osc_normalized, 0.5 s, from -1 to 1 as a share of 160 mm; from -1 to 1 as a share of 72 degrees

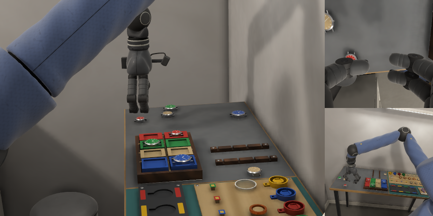R 697 122 61, -1 -1 -100, -70 -71 1, 29, tips 0 -26 159, 15 25 160, -15 26 160. Base. Camera -156 -1076 550, 58 75 -32, 78 -62 -5

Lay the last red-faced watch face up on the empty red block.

[0.181, 0.318, -0.226, 0.001, -0.001, -0.034, 0.59, 0.000, 0.000, 0.000, 0.000, 0.000, 0.000, 0.000, 0.001, -0.008, 0.000, 0.000, 0.000]
